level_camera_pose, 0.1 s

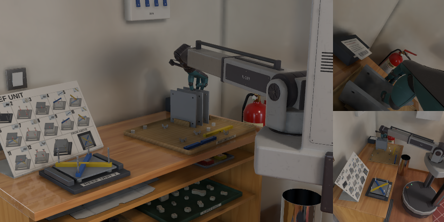R 141 476 2161, 0 100 -1, 69 0 73, 21, tips 14 29 122, 23 66 123, 6 66 123, -9 31 78, -19 32 71. Base. Camera 627, 0 25 97, 100 1 0
R535619790500600499569500573021t500500500i500500500m500500500r500500500l500500500 B500500500

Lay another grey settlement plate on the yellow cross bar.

R535620790500600499569500573022l500501500
